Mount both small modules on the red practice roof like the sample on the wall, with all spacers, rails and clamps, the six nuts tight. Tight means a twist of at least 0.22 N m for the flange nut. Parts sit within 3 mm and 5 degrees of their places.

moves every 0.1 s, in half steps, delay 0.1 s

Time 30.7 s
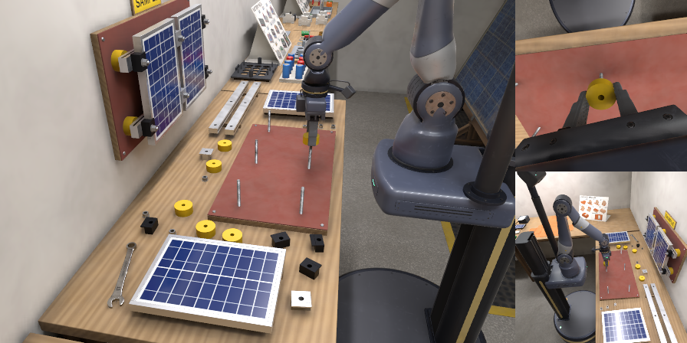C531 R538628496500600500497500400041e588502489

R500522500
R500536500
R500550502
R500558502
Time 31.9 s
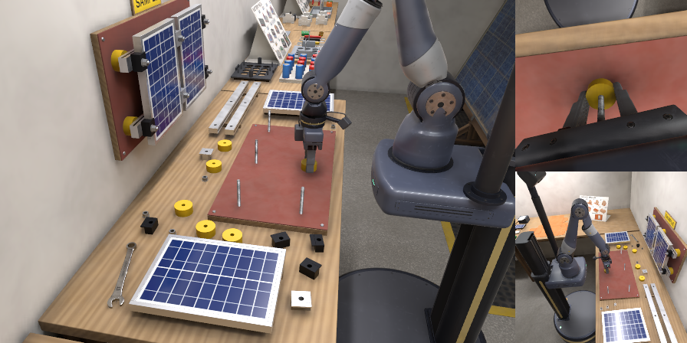C531 R538647495500600500497500400042e567509491

hold
R502500501
R502498501
R502488501
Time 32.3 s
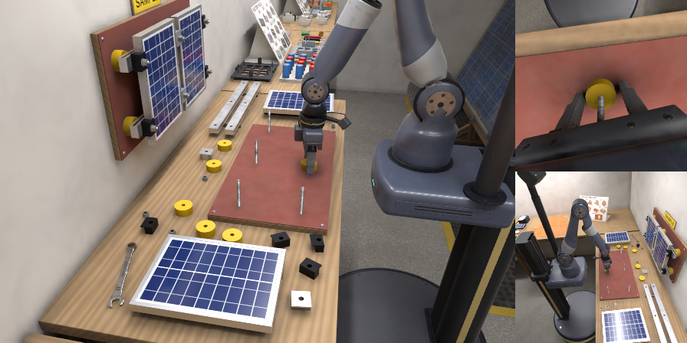C531 R538647495500600500497500400058e567509491

R500472500
R500450498
R496430493500498500500
R489420482500494500500
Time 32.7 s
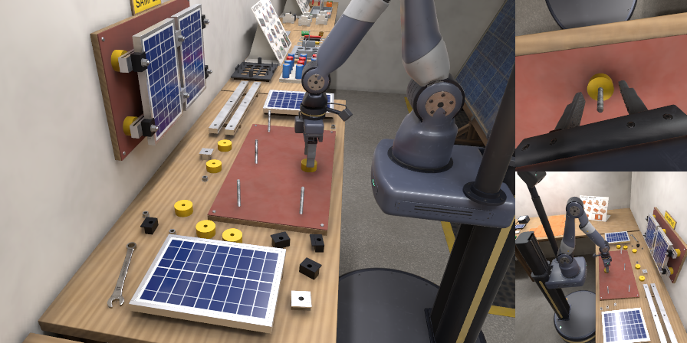C531 R538637495500600500498500400058e578504490

R480422470500492500500
R468440454500488500500
R461462442498482500500
R448484424498478500500
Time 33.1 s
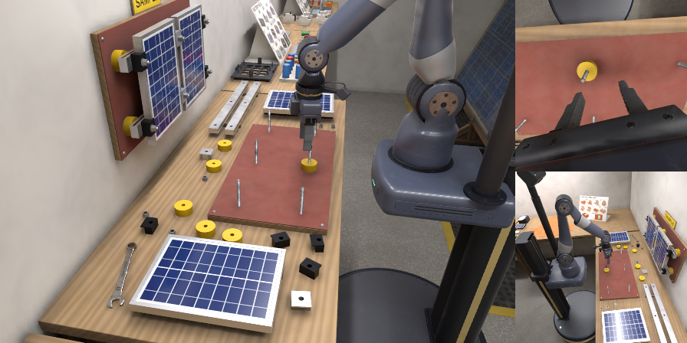C531 R531624485500600500507500400058e587502486

R439502412500476500500
R436518407500474498500
R438526408498474499500
R436528407498474500500
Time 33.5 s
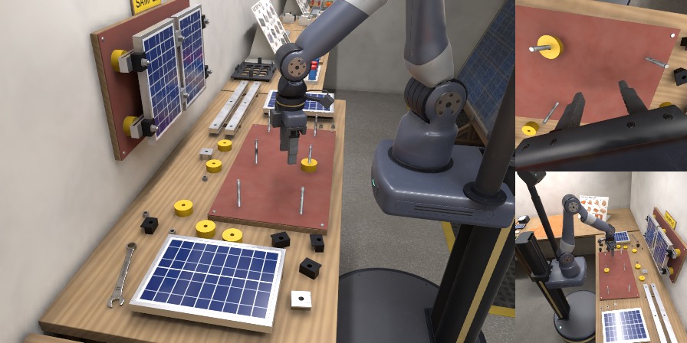C531 R517627465501600500527500404058e574507478

R438526408499474502500
R438526406499474502500
R435528405498474500500
R436528407498474500500
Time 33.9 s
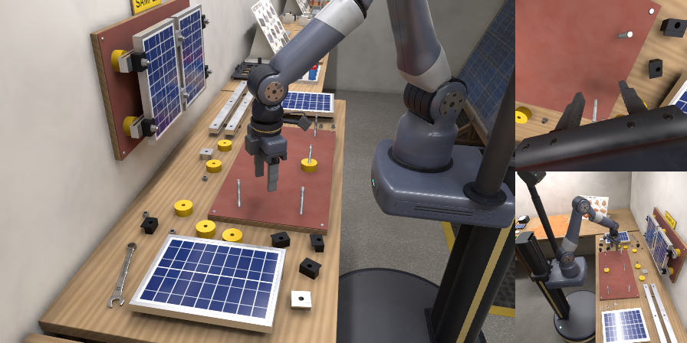C531 R503632445500600500545500411058e560516467

R439526412500474500500
R445522421500478502500
R455518435499482502500
R469512456498486500500
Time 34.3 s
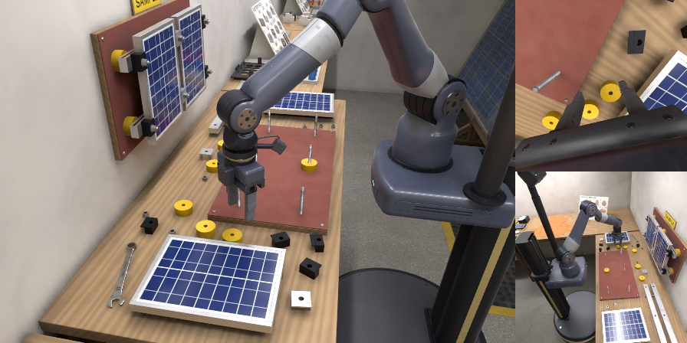C531 R491638427500600501559500420058e551527457

R484506475498492500500
R493502489
hold
hold
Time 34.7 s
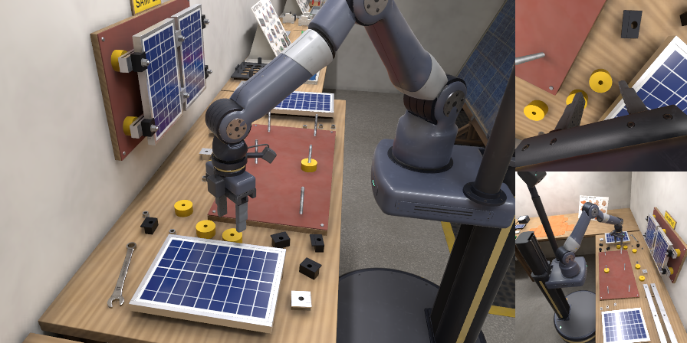C531 R488639423500600500562500422058e549530455

hold
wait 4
R503512503
R503526503
R503542503
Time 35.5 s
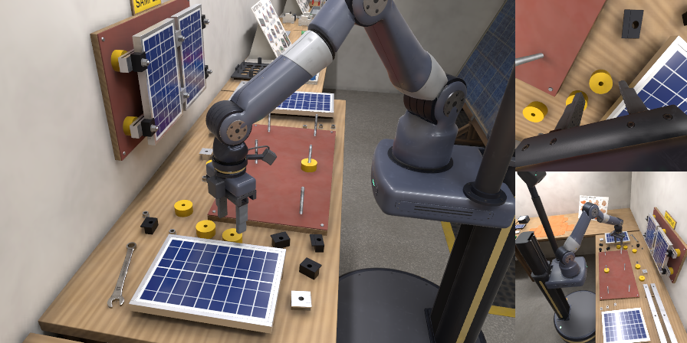C531 R488642424500600500562500422058e548531454

R502548501
R502544501
R502530501
R502516501
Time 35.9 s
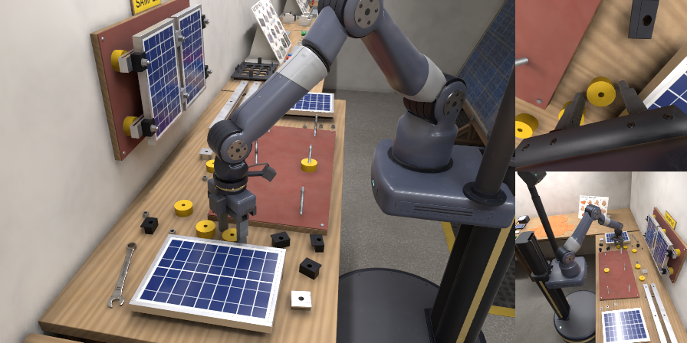C531 R488651424500600500562500422058e544535452

hold
R500498502
hold
R502498501500500500477
hold
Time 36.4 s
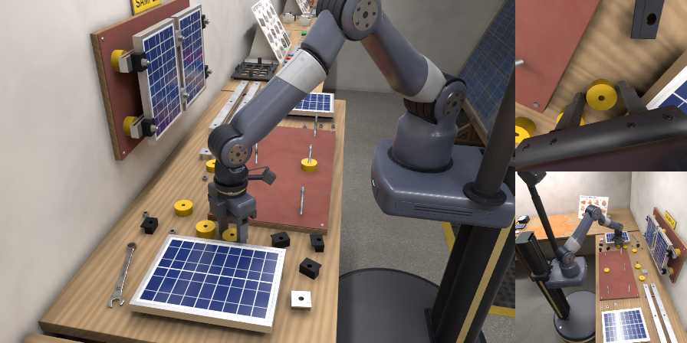C531 R488652424500600500562500422054e544536452

hold
R500498502
hold
hold
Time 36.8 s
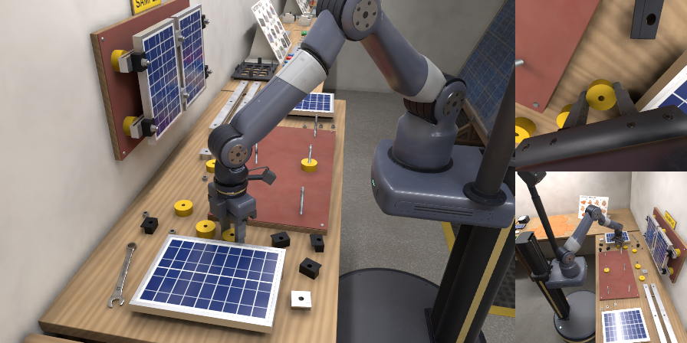C531 R488652424500600500562500422041e544536452

R502496501
R505488503
R510476506
R526462512
R543452522
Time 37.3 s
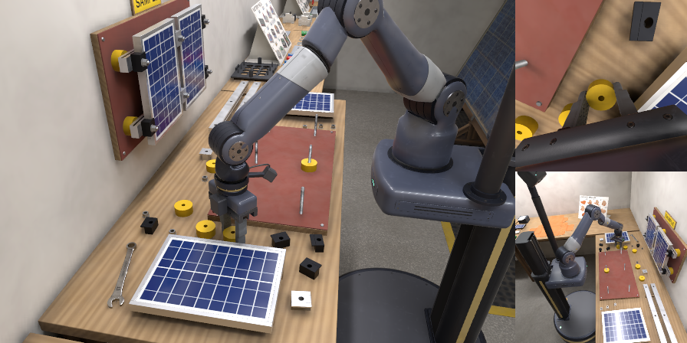C531 R490649425500600500562500422041e547532454

R561436532
R573426538
R578420541
R580418542
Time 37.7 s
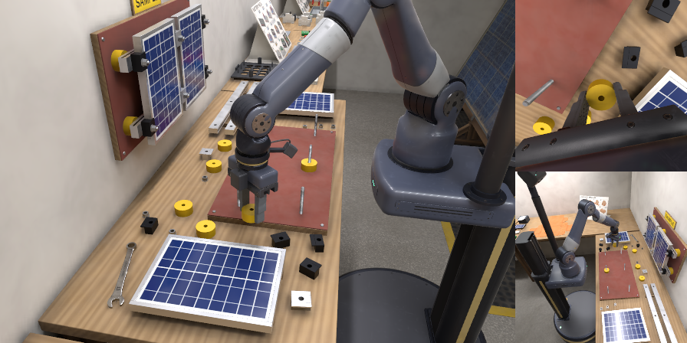C531 R503634431500600500562500422041e562516461

R578420542
R578420542
R569430537
R557442531
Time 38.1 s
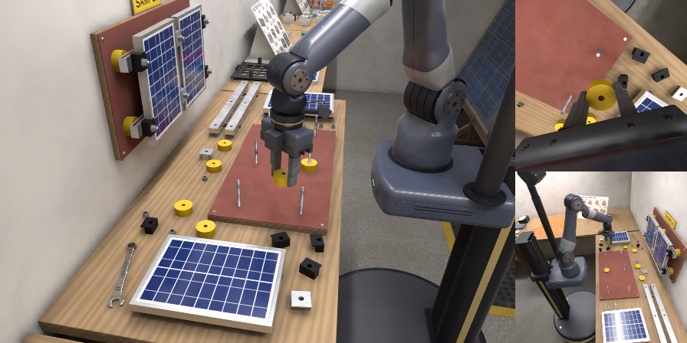C531 R520617440499600500562500422041e581505472

R540460521
R526474514
R512488507
hold
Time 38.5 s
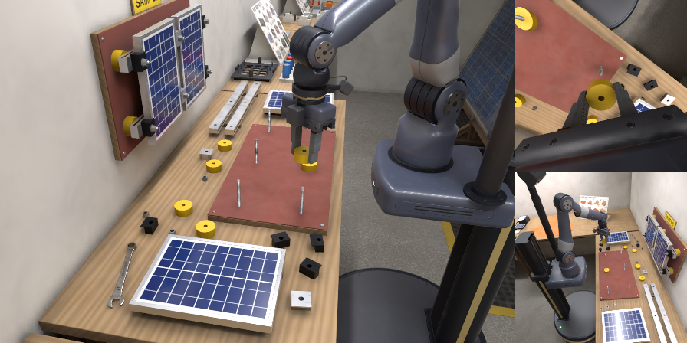C531 R528609444500600500562500422041e589502476

hold
hold
hold
R500510500
R500524502
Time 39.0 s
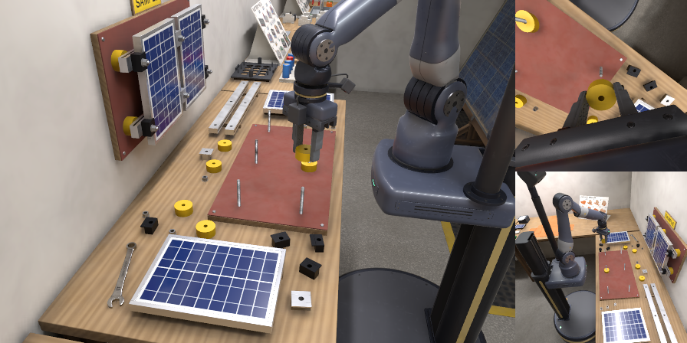C531 R528610444500600500562500422041e589502475

R500548502
R499564502
R500564500
R500556502
